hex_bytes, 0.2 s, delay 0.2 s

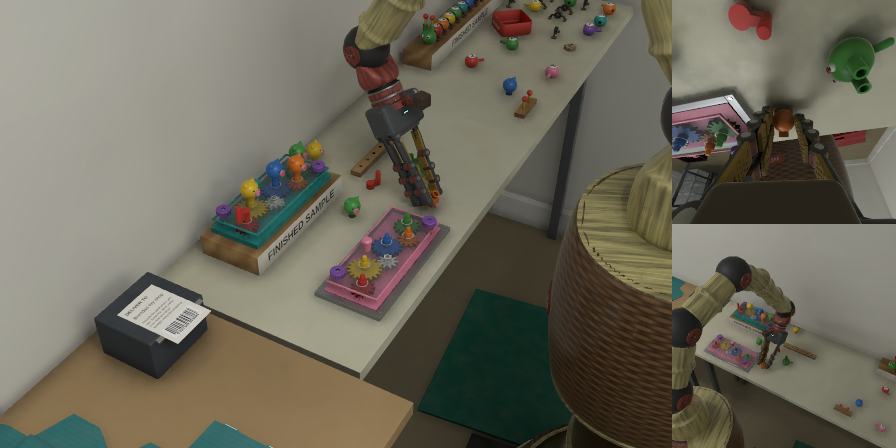R 144 899 1229, 38 85 -35, 67 0 74, 29. Base. Camera 931, -1 62 78, 100 2 0

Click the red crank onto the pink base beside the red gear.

7D27F979E7E18B87E1DA6800800800
